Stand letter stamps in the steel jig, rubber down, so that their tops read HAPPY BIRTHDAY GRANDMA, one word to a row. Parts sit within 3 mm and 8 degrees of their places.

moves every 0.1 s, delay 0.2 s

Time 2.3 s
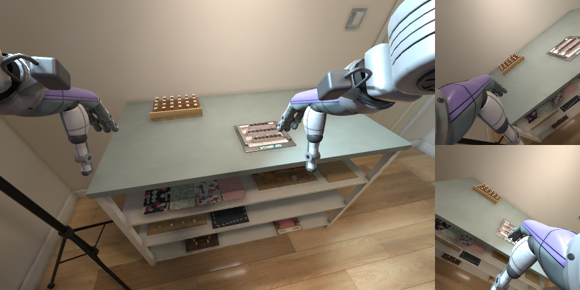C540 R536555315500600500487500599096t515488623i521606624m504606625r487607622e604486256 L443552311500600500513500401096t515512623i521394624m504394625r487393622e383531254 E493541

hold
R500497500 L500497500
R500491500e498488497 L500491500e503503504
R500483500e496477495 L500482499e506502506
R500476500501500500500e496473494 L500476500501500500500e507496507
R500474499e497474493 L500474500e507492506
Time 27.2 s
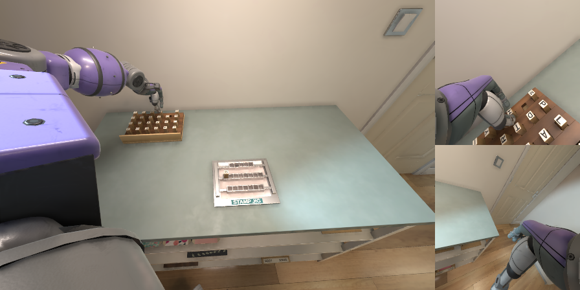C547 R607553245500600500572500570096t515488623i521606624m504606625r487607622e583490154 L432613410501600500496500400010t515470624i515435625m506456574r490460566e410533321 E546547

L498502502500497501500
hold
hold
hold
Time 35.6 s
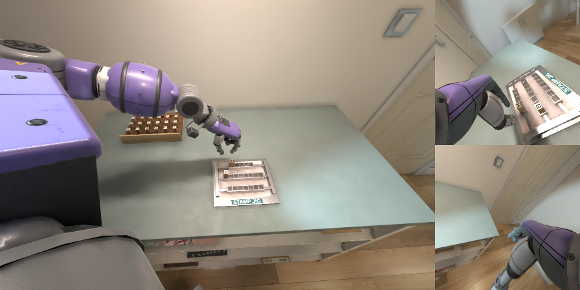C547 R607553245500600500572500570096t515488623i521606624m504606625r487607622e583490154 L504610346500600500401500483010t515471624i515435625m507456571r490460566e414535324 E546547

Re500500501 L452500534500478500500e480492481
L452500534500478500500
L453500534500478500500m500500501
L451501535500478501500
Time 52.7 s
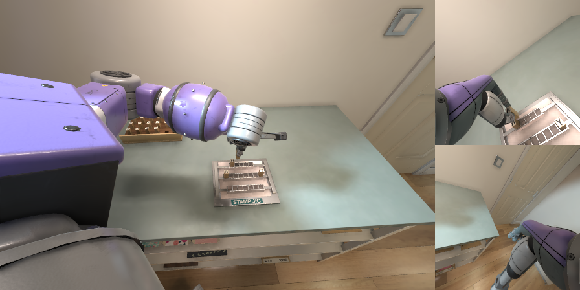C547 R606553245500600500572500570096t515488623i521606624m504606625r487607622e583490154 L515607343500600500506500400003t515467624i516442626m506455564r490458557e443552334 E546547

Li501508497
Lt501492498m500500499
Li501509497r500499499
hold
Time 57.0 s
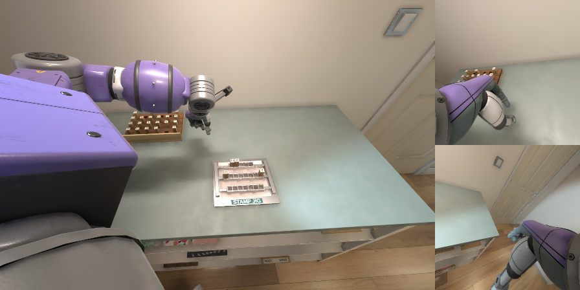C547 R606553245500600500572500570096t515488623i521606624m504606625r487607622e583490154 L481609375523597500569484429010t515471624i515435626m507457574r490460566e420540327 E546547

L456505543497467502500e514505507
L460508540497468505500e525510512
L467509536496471509500
L474510528494475511500
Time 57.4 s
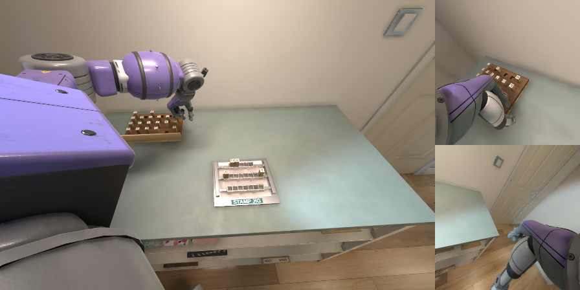C547 R607553245500600500572500570096t515488623i521606624m504606625r487607622e583490154 L463610391521598506592482466010t515471624i515435626m507457574r490460566e422541329 E546547

L482508521494480511500
L488506515495485510500
L494504508497492507500
L499502503499497504500
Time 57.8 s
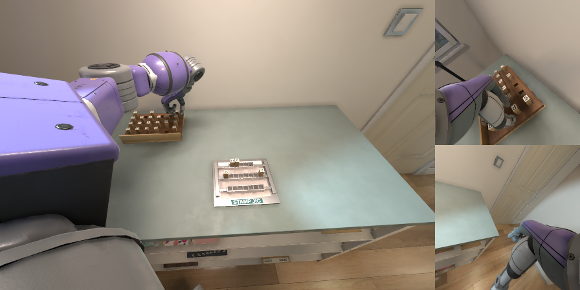C547 R606553245500600500572500570096t515488623i521606624m504606625r487607622e583490154 L452614402505600502600495501010t515471624i515435626m507457574r490460566e440548335 E546547

L500500501
hold
hold
hold
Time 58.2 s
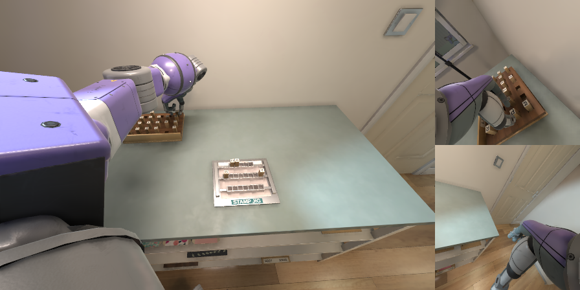C547 R606553245500600500572500570096t515488623i521606624m504606625r487607622e583490154 L451615404501600500600499507010t515471624i515435626m507457574r490460566e451550336 E546547

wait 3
L500506501
L499511501
L500511501
L500508501t500497500i500503500
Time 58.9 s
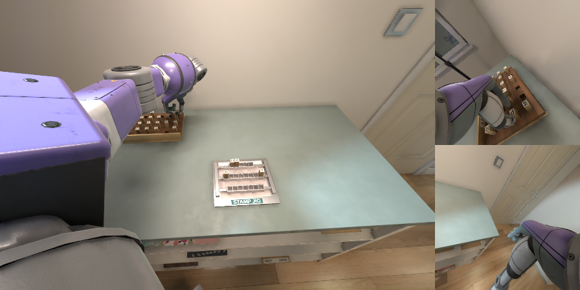C547 R606553245500600500572500570096t515488623i521606624m504606625r487607622e583490154 L451617404500600500600500507010t515471624i515435626m507457574r490460566e452551336 E546547

L501505500t500495500i500505500
L500502500t500495500i500505500
Lt500495500i500505500
Lt500496499i501505499
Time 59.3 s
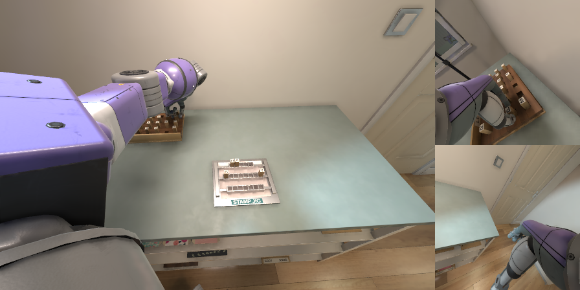C547 R606553245500600500572500570096t515488623i521606624m504606625r487607622e583490154 L451620404500600500600500507005t515468624i515439626m507457574r490460566e454552336 E546547

Lt501492497i502509497m500500497r500500497
L500499500
L500492500t501491497i501509497m500500497r500500497
L500484500m500500497r500500497
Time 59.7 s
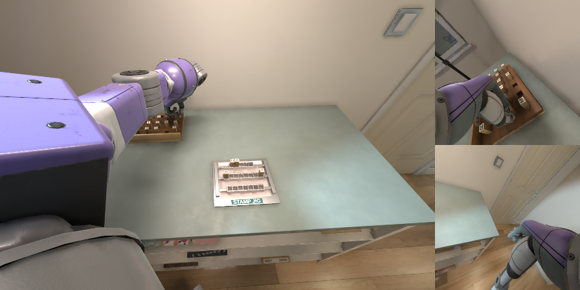C547 R606553245500600500572500570096t515488623i521606624m504606625r487607622e583490154 L451619404500600500600500507002t515466624i516441625m507456572r490460564e454552336 E546547

L500475500t501491498m500500497r500500497
L500470499500501500500m500500497
L503474497502508499500m500500497r500499497
L507481493503517498500
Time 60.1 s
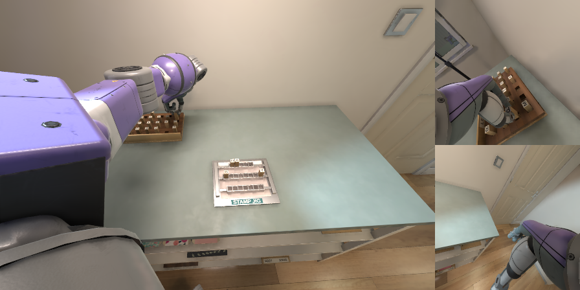C547 R606553245500600500572500570096t515488623i521606624m504606625r487607622e583490154 L451611404500600500600500506002t515466624i516441625m507456569r490460561e448548336 E546547

L510489489503525498500m500500497r500499497e458486491
L514493486503531499500
L519496482500536501500m500500497r500499498
L521499481497537503500
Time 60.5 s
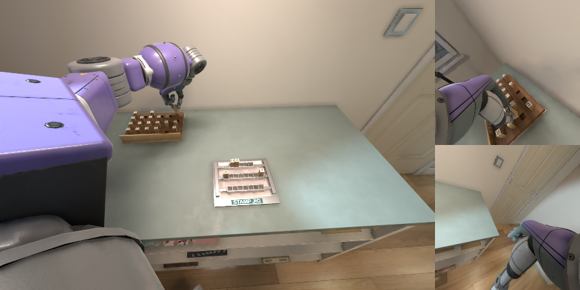C547 R606553245500600500572500570096t515488623i521606624m504606625r487607622e583490154 L454604401503600505598498478002t515466624i516441625m507456566r490459558e431542333 E546547

L521500481497537503500
L522500481498539502500m500499499r500499499
L521500480498540501500
L521500481499540500500
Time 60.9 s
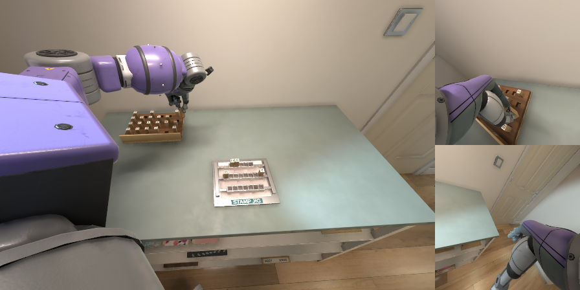C547 R606553245500600500572500570096t515488623i521606624m504606625r487607622e582490154 L463603393500600501571501430002t515466624i516441625m507456563r490458556e421538328 E546547

L520500482499540500500
L520500481499540499500
L520500481500540499500
L521499481500541499500
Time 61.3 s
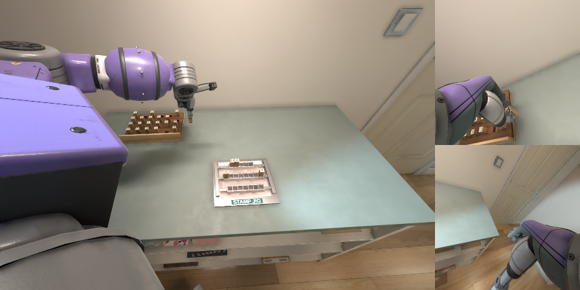C547 R606553245500600500572500570096t515488623i521606624m504606625r487607622e583490154 L472603384499600500518500402002t515466624i516441625m507455563r490457555e412533323 E546547

L521500481499541499500
L520500483499540499500
L520500482500541499500
L521499482500541499500
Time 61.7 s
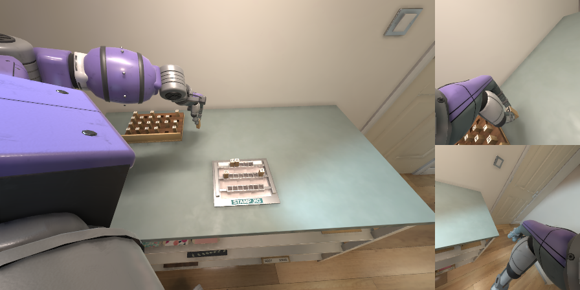C547 R606553245500600500572500570096t515488623i521606624m504606625r487607622e583490154 L481603376499600500458499409002t515466624i516441625m507455563r490457555e408530319 E546547

L521500482500540499500
L521500483499540500500
L521500482499541500500
L521500481500542499500
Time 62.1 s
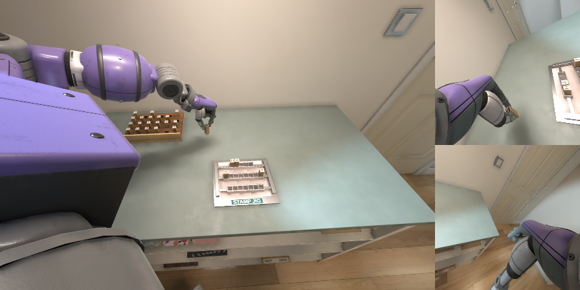C547 R606553245500600500572500570096t515488623i521606624m504606625r487607622e583490154 L490603367500600500414500449002t515466624i516441625m507455563r490457555e409531320 E546547

L521500482500541499500
L521499481500542500500e524513516
L521500481500542500500e529514517
L521499482500540500500
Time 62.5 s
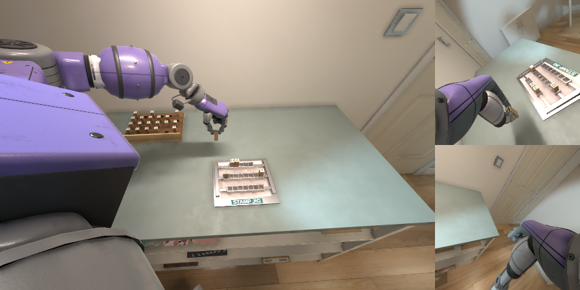C547 R606553245500600500572500570096t515488623i521606624m504606625r487607622e583490154 L499603359500600500400500509002t515466624i516441625m507455563r490457555e417537326 E546547

L520501480500540500500
L520500481501540499500
L520502481501539499500
L520504481501539499500
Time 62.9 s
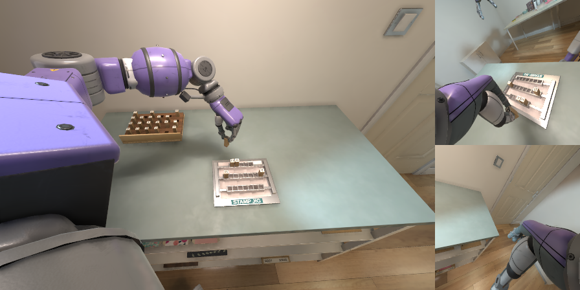C547 R606553245500600500572500570096t515488623i521606624m504606625r487607622e583490154 L508603351501600500423500564002t515466624i516441625m507455563r490457555e432543333 E546547

L518506483501536500500e539508508
L516507485501532500500e537505506
L513506489500525501500
L509505492500518502500
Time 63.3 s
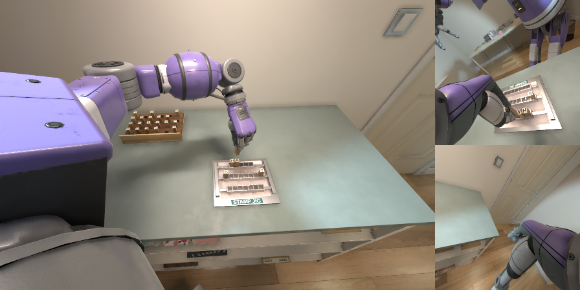C547 R606553245500600500572500570096t515488623i521606624m504606625r487607622e582490154 L516605343502600501470500595002t515466624i516441625m507455563r490457555e448548336 E546547

L505503495500511502500
L502502498500505501500
hold
L500500500
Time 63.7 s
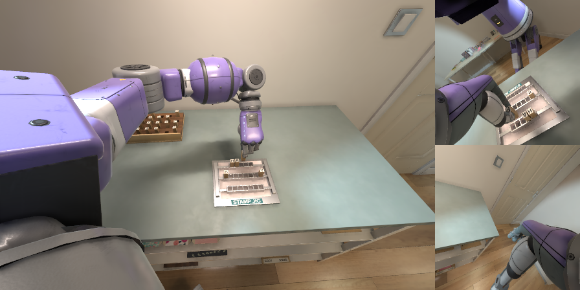C547 R607553245500600500572500570096t515488623i521606624m504606625r487607622e583490154 L519607340501600500493500600002t515466624i516441625m507455563r490457555e455549337 E546547

hold
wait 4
Le501495502
Le501488503
Le503483504
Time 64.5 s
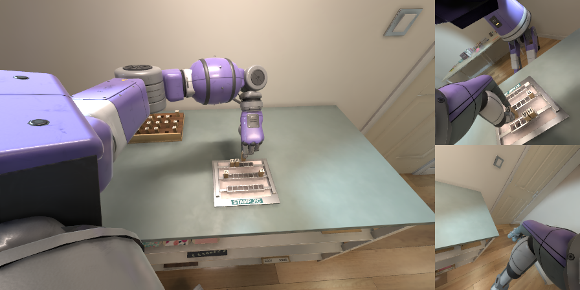C547 R607553245500600500572500570096t515488623i521606624m504606625r487607622e583490154 L519607340500600500494500600002t515466624i516441625m507455563r490457555e456549337 E546547

Le504481504
Le504481504
Le505476504
L500499500500500500500e506478503
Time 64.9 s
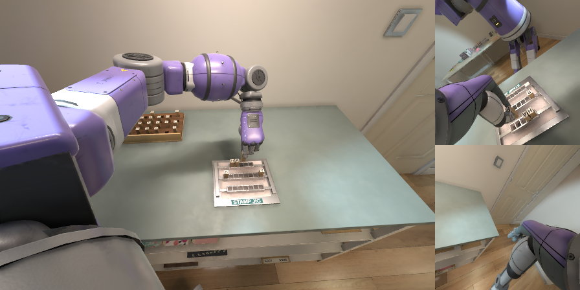C547 R607553245500600500572500570096t515488623i521606624m504606625r487607622e583490154 L520607340500600500494500600002t515466624i516441625m507455563r490457555e457542339 E546547

Le508482502
L500500500e507482501
Le509482501
Le509482500
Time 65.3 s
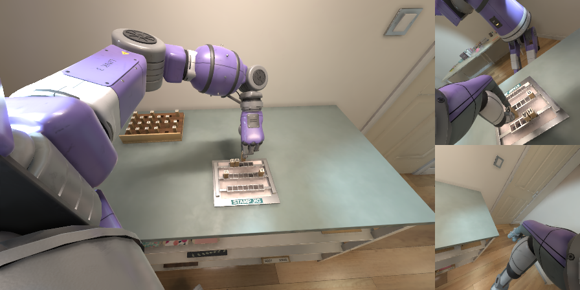C547 R607553245500600500572500570096t515488623i521606624m504606625r487607622e583490154 L520607340500600500494500600002t515466624i516441625m507455563r490457555e460532339 E546547

Le509481499
hold
hold
hold
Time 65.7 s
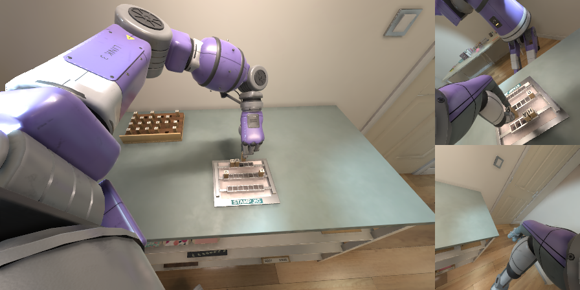C547 R607553245500600500572500570096t515488623i521606624m504606625r487607622e583490154 L520607340500600500494500600002t515466624i516441625m507455563r490457555e463526339 E546547

hold
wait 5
L499502502
L499506503
L499511503e502511501
